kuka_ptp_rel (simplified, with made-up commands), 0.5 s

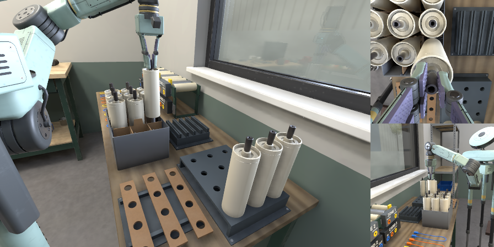R joints -37 119 62 96 56 112 68, 618 -141 315, 0 0 -100, 63 -77 0, 13. Torso joints 604. Base. Camera -2 -407 403, 88 18 -44, 22 -97 5

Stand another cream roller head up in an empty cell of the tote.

PTP_REL {A1 -0.96, A2 -2.37, A3 1.35, A4 4.22, A5 1.51, A6 -2.59, A7 -1.21}
GRIP(0.0)
